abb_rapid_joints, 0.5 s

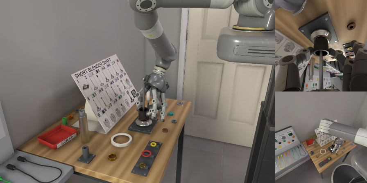R joints -37 83 -47 128 95 97 80, 451 25 865, 24 44 -87, -86 52 3, 42, tips 0 -34 175, 30 95 176, 0 31 178, -30 94 176. Torso joints 951. Base. Camera 155 885 1326, 33 -86 -38, -94 -35 -1
MoveAbsJ [-36.6,83.0,-46.8,128.5,95.3,97.1,80.3], vmax, fine, tool0;
g_MoveTo 42.1;
Set_thumb [0.0,-34.0,175.4];
Set_index [30.3,95.1,175.9];
Set_middle [0.0,31.4,177.7];
Set_ring [-30.3,94.1,176.0];
Set_torso [950.9];
Set_base [0.0,0.0,0.0];

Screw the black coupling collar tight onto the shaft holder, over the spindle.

MoveAbsJ [-47.8,78.6,-38.1,139.3,132.9,79.3,116.8], vmax, fine, tool0;
g_MoveTo 27.4;
Set_thumb [0.0,-13.1,168.7];
Set_index [30.3,94.8,176.1];
Set_middle [0.0,0.2,166.6];
Set_ring [-30.3,94.1,175.9];
Set_torso [948.5];
